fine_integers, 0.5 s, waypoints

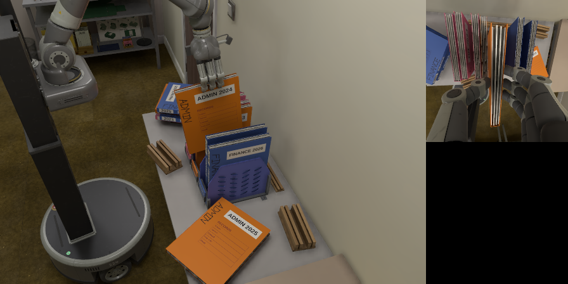R 510 -387 477, 8 -15 -99, -22 -97 13, 20, tips 0 -24 176, 30 18 178, 0 19 178, -30 19 178. Base. Camera -14 -1356 1181, 36 65 -67, 88 -48 1
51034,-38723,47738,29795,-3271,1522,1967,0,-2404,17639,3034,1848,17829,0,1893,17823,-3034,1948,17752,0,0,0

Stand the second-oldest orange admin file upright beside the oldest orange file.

54719,-39132,39909,29738,-3255,1693,517,0,-142,16662,3034,878,17451,0,814,17424,-3034,758,17345,7,0,3
